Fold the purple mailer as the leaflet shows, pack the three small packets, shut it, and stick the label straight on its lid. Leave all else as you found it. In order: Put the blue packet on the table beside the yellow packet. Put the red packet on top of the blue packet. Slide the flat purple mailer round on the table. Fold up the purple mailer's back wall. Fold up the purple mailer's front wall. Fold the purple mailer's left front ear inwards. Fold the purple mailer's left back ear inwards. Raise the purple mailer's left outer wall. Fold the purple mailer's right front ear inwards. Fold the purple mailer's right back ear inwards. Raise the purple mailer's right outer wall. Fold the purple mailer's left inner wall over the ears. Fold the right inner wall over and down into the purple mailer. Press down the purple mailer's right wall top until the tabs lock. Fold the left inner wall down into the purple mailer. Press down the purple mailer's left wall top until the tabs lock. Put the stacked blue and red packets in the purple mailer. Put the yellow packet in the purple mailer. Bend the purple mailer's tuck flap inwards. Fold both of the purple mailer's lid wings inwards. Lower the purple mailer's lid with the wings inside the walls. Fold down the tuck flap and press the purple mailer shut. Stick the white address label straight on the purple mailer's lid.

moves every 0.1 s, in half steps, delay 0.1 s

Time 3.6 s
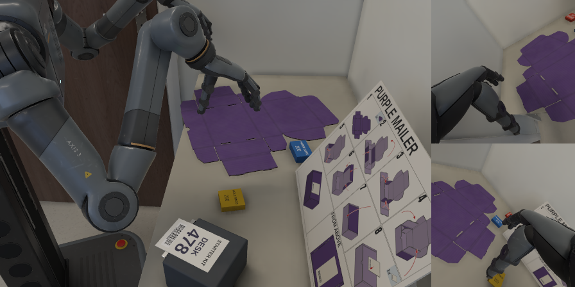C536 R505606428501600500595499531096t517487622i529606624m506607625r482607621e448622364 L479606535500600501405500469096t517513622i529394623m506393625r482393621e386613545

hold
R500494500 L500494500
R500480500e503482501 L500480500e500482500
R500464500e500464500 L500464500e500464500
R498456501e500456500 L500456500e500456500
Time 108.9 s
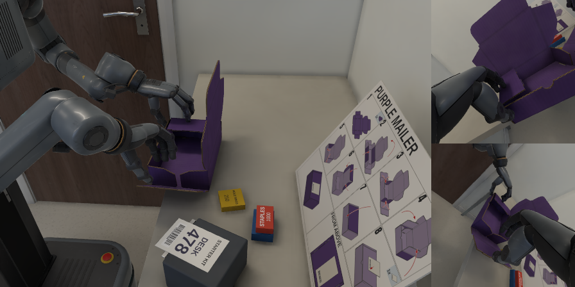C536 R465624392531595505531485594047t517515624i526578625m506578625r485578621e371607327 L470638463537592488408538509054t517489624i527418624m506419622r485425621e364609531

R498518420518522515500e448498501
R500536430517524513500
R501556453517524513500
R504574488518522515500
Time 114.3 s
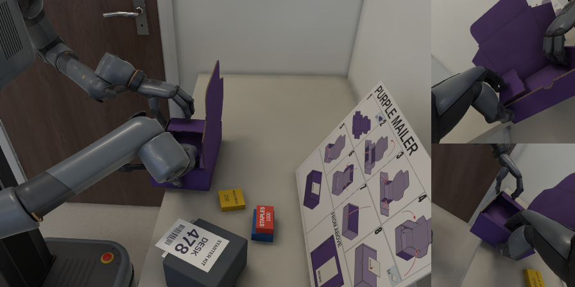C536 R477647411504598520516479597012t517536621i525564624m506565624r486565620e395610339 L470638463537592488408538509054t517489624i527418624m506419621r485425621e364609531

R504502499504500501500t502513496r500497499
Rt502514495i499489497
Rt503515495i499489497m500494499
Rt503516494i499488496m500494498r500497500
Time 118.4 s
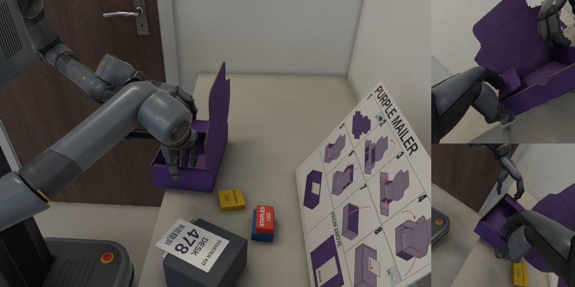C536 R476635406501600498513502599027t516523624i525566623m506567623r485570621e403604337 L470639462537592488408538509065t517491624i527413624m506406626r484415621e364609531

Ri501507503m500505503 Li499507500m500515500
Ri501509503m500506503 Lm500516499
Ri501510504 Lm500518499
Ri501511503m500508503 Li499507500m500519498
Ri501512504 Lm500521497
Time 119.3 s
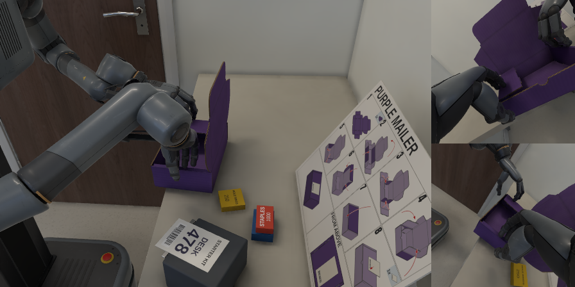C536 R476635406501600499513500599026t516523624i525565624m506567624r485570621e402604337 L471639462537592488408538510063t517491624i527416625m506409625r484415621e365609531

Ri502518503m500511504 Lm500524496
Ri502519503m500512504 Lm500524496
Ri502520503 Lm500524496
R506544500i502521503m500513504 Lm500525496
Ri502522503m500514504 Lm500525496
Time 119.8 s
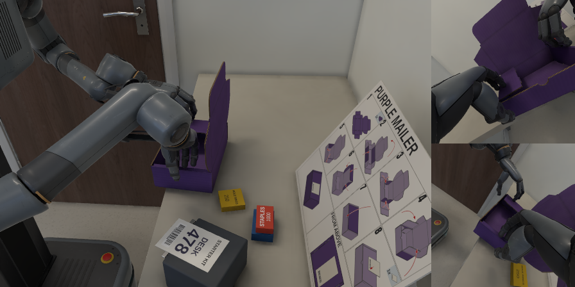C536 R476635406501600500513500599026t516523624i525565624m506567624r485570621e402604337 L471638462537592488408538510061t517491624i527416625m506412624r484415621e365609531

Ri502523503 Lm500525496
Ri502524503m500515504 Li500505500m500525496
Ri502525502m500515504 Li500504500m500525496
R507548502i502525502m500515504 Lm500525496
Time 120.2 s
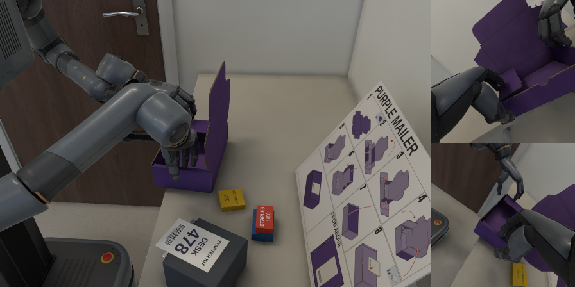C536 R476635406501600500513500599027t516523624i525566624m506568624r485570621e402604337 L471638462537592488408538510060t517491624i527416625m506413624r484415621e365609531

R506550504i502526502m500515504 Lm500525496
R506552504i502526502m500516504 Lm500525496
R506554504i503527502 Li500503500
R511506502499500503500t500501500m500515504 L511508502501500502500
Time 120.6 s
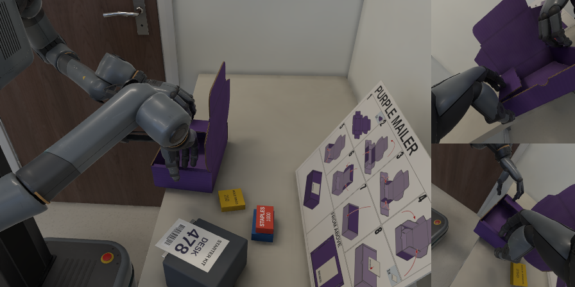C536 R476635406502600500513500599027t516523624i525566624m506568624r485570621e402604337 L471638462537592488408538510059t517491624i527416625m506414624r484415621e365609531

hold
R509514508498500501500i502516500 Li500499500
Ri499485499m500491498r500499500 L496514501i500497500m500506499
R497498497i498479499m500487497 Lm500503500
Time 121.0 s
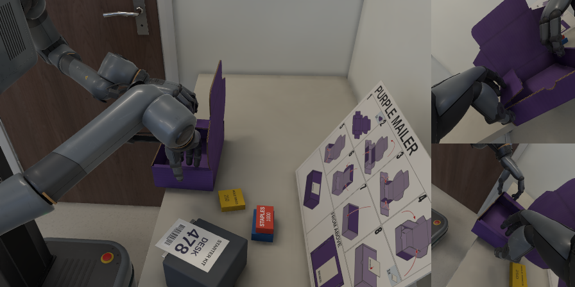C536 R478636407501600500512500599046t516524624i528591626m506583628r485570621e403604337 L473637463539592488409540509051t517493624i527418625m506432621r484415621e365610531

Ri498482499m500488497 L497516499i500498500m500500501
Lm500498502
Ri500495499m500495499 Li500499500m500495502
Ri500495499 Lm500493503
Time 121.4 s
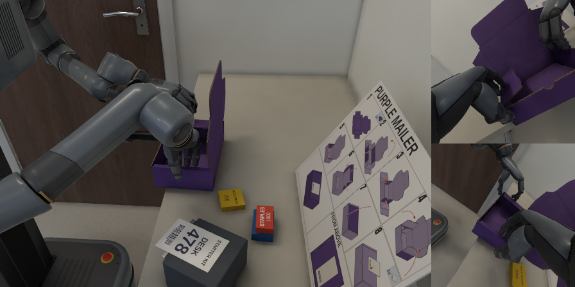C536 R478635406501600500512500599031t516524624i526572625m506572625r485569621e403604337 L472637462538592488409539509052t517492624i527416625m506431621r484415621e365610530

Rm500495499 Lm500491503
Ri500496499 Lm500491504
Rm500496498 L501514502m500488504
Lm500488504
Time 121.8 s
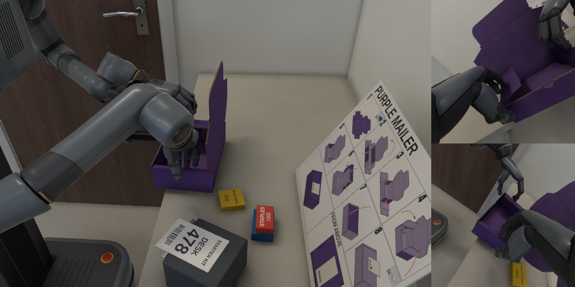C536 R478635406501600500512500599028t517525624i525569625m506569625r485569621e402604337 L472638462538592489408539509057t517492624i527414625m506422624r484415621e365610530

Rm500498499 Li500502500m500490502
R501502502 L499508503
Rm500499500 Lm500499499
R500500500i500499500 Li500503500m500503498
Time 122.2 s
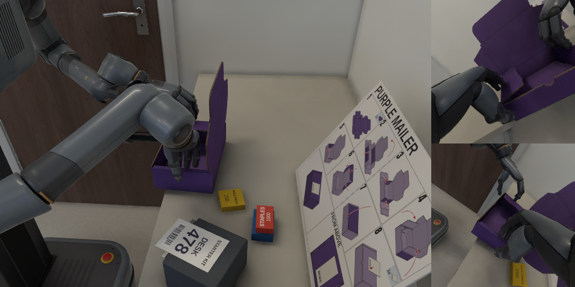C536 R478635406501600500513500599026t517525624i525568624m506567624r485569621e402604337 L472638462537592488408539510063t517491624i527413625m506411626r484415621e365609531

R500492500m500501500 Li500504500
R500484500500502500500m500502501
R501478502500510500500i500501501 Li500504500
R501478502499522503500i500502501 Li500505500
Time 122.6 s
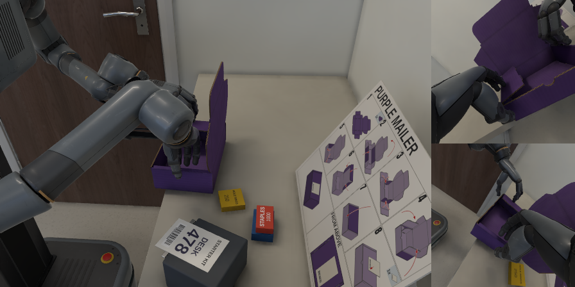C536 R478633406501600500514500599027t517525624i525567624m506568624r485569621e403603336 L472638462537592488408539510061t517491624i527414625m506414625r484415621e365609531

R496482501497538503500
R491484503497552503500i500501500
R484488503497558503500 Li499505500
R482492502497558503500
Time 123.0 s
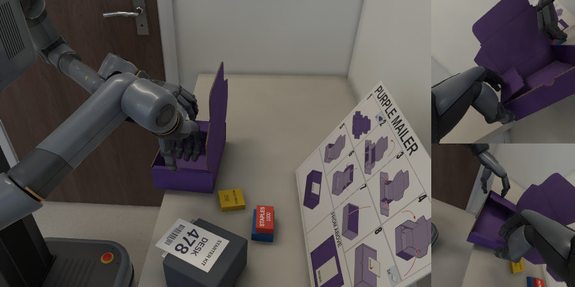C536 R476629406498600498545503589028t516525624i525569625m506569625r485569621e399605336 L472638462537592488408539509061t517491624i527414625m506415625r484415621e365609531

R481496500497560503500e467526514 Li499506500
R479498501497560503500e469528521
R477498501495558504500e474526524
R479498501495558504500 Li499506500
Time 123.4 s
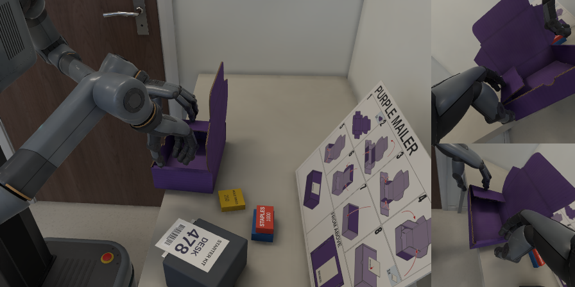C536 R472627406494600498579506560028t516525624i526569625m506569625r485569621e392610338 L472638462537592488408539509061t517491624i527414625m506415625r484415621e365609531

R479500501497560503500 Li499506500
R479500501497560503500
R480498498495558504500 Li499507500
R481500500495554504500
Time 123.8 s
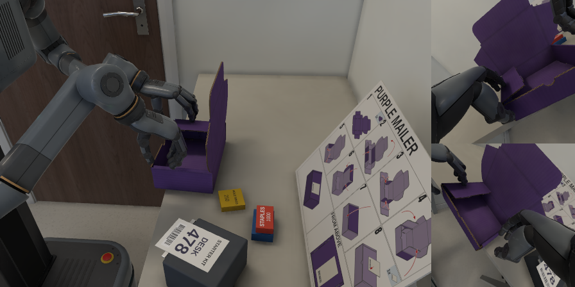C536 R467627406491600499598509519028t516525624i526569625m506569625r485569621e388615345 L472638462537592488408539509060t517491624i527415625m506415625r484415621e365609531

R487500500499534503500
hold
hold
hold
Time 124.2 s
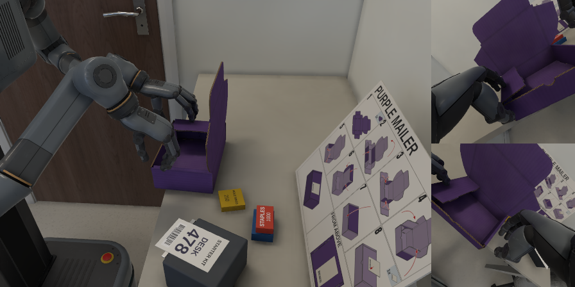C536 R464627406489599500599511498028t516525624i526569625m506569625r485569621e388618349 L472638462537592488408539509060t517491624i527416625m506415625r484415621e365609531

hold
R501500502498500501500
Rt505502500i500504500m500501500 Li499505500
Rt528514498i502518501m500512503r500506501
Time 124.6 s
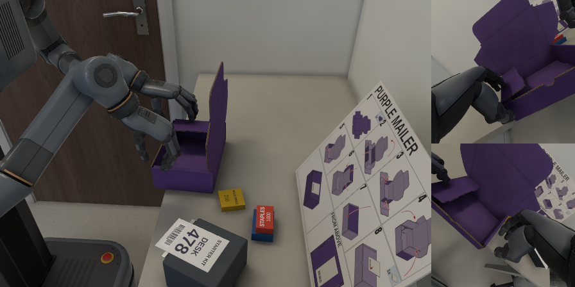C536 R464627407489599500599511498028t517525624i526569625m506569625r485569621e388618350 L472638462537592488408539509060t517491624i527416625m506415625r484415621e365609531

R500502500t547534486i505549491m500534503r498518502
Rt547551469i506560480m500564491r496548496
Rt522559457i506551473m500565479r494561482 Li500504500
Rt493550463m500543479r495552476
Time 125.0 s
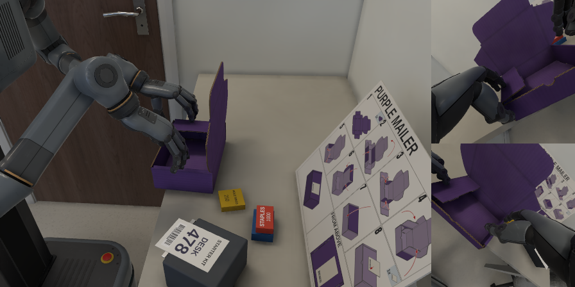C536 R464627407489599499599511498041t571563604i531624614m506619625r482602622e388618350 L472638462537592488408539509060t517491624i527416625m506415625r484415621e365609531

Rt484529478i501510489m500518487r497524484
Rt488511493i500502498m500503497
Rt494499504i499493507m500477514r501491507
Rt493490513i498486513m500421513r505449519
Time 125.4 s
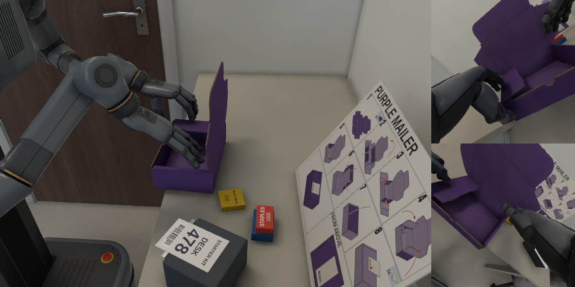C536 R464627407489599500599511498027t562600575i533641599m506646609r479638603e388618350 L472638462537592488408539509060t517491624i527416625m506415625r484415621e365609531

Rt484484516i497479517m500398474r508407494
Rt475483513i498478514m500424446r507413454
Rt481489506i498484509m500470445r503452440 Li500503500
Rt489491502i499493503r500490460
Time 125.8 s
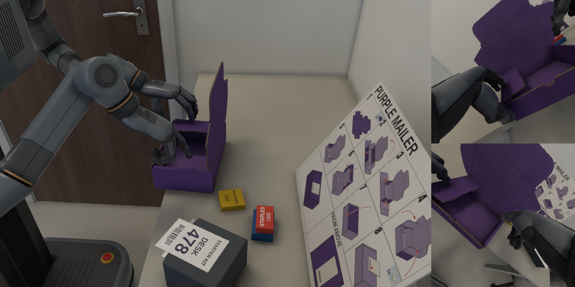C536 R464627407489599499599511498000t543588595i530617618m506541581r487539584e388618350 L472638462537592488408539509060t517491624i527416625m506415625r484415621e365609531

Rt497491499i500496502
Rt497491495i500497501r500500496
R498510501t497491498
R494530500t498496499
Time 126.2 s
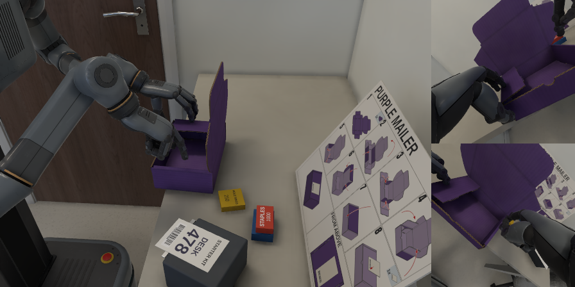C536 R464627407489599500599511499000t537580595i530611620m506540565r487537560e388618350 L472638462537592488408539509060t517491624i527416625m506415625r484415621e365609531

R493540498t499498500
R497534499
R500528500
R500528500
